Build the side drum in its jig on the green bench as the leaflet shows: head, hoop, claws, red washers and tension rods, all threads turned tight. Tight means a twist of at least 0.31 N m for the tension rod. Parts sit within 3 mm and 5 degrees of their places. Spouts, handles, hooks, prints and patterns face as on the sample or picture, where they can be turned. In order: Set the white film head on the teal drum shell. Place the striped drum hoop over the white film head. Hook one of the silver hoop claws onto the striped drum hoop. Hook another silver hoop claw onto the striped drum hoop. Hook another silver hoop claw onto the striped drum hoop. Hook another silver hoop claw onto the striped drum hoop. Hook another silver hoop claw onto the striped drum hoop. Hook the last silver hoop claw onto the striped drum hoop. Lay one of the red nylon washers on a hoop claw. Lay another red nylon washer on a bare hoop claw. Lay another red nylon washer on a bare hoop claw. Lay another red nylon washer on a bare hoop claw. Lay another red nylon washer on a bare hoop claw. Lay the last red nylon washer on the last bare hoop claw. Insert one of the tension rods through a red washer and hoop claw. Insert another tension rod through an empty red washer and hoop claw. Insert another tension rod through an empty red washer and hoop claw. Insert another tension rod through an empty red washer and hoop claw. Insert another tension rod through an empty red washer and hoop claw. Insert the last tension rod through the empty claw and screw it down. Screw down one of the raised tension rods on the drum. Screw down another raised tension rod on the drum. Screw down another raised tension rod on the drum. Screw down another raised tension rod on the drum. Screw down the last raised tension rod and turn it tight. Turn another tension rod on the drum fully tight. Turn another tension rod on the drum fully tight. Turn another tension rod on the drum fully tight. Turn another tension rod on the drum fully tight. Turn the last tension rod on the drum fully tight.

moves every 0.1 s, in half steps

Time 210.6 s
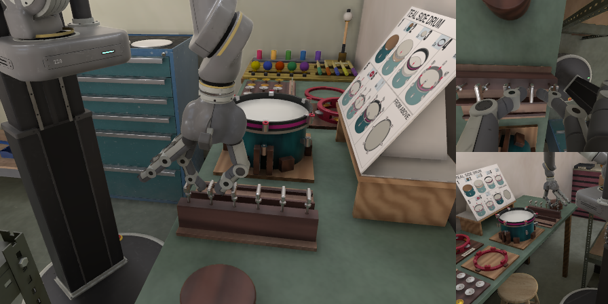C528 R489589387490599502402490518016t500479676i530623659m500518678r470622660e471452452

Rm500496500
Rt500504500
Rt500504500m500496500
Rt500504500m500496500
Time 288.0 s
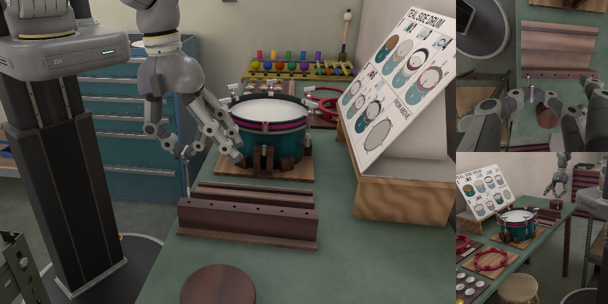C528 R478570389511599498598489482002t500486675i530595676m500511677r470603674e424421425

hold
hold
R505494507500494500500
R514488516500484500500
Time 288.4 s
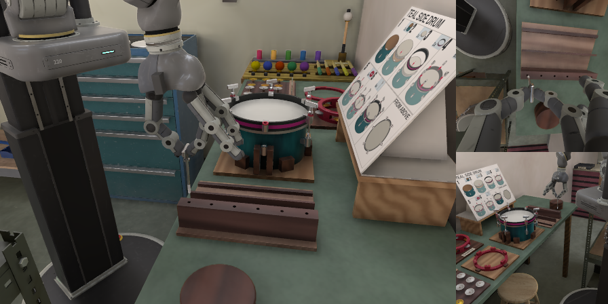C528 R479569391511599499598489485002t500486675i530594676m500511677r470603674e424421426

R528480529498472499500
R541474544500458500500
R554466558500446500500
R563462567500436500500
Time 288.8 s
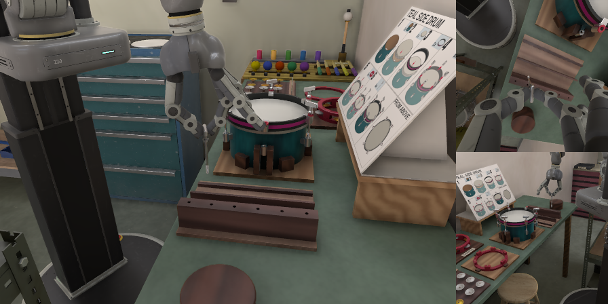C528 R489563402510599502597489521002t500486675i530594676m500511677r470603674e423420429

R566462575500432500500
R567462573500432500500
R567462573500432500500
R565464572502432501500
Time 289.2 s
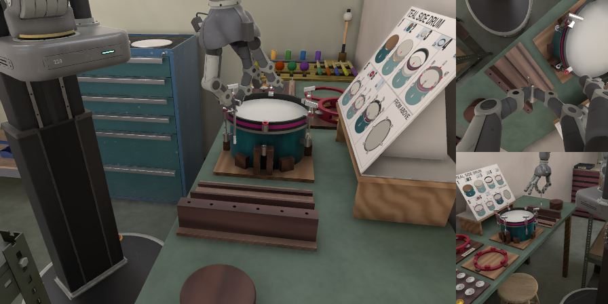C528 R502555416508599506577490563002t500486675i530594676m500511677r470603674e426420431

R565466572502434501500
R566466570500434500500
R559470562501442498500
R548476552503452499500
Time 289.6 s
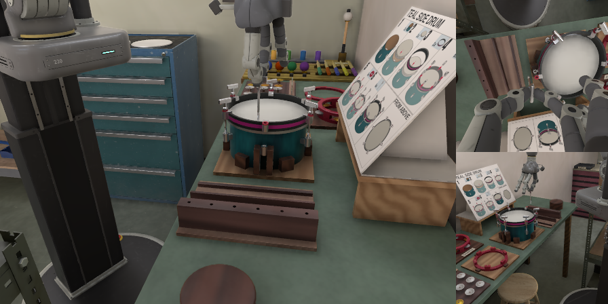C528 R516548432504599509538490592002t500486675i530594676m500511677r470603674e432423431

R532486536500466500500
R519492520500480500500
R508496511
hold
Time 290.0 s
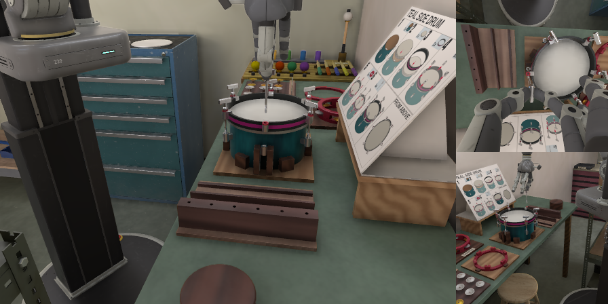C528 R521545437502599510521490597002t500486675i530595676m500511677r470603674e436425431

R498500499501500498500
hold
hold
R501510498
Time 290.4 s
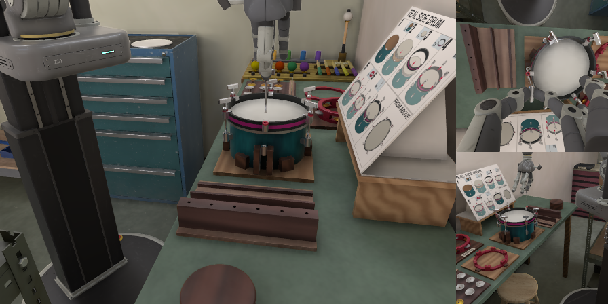C528 R521546437503599510520489597002t500486675i530595676m500511677r470603674e435424431

R501520498
R500524500
R500520500
R500516500
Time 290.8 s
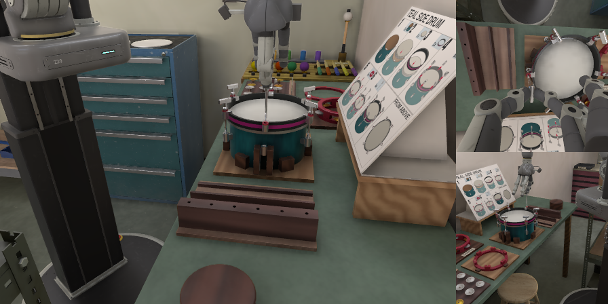C528 R521551437502599510521489597002t500486675i530595676m500511677r470603674e437426430

R500512500
R499508502
R499504502
R500502500
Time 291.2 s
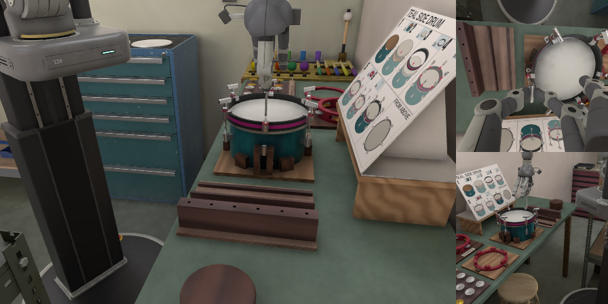C528 R521552437502599510521489597002t500486675i530595676m500511677r470603674e438427429

hold
hold
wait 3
R500502500
R498504499
